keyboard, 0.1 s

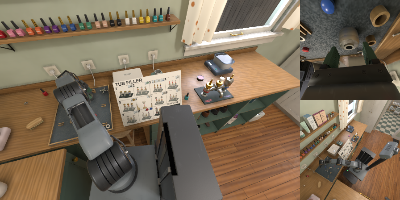R -456 678 587, 33 94 10, -30 0 95, 65. Base. Head -95 52. Camera 739, 0 79 62, 100 0 0

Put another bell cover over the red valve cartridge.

> d1 f4
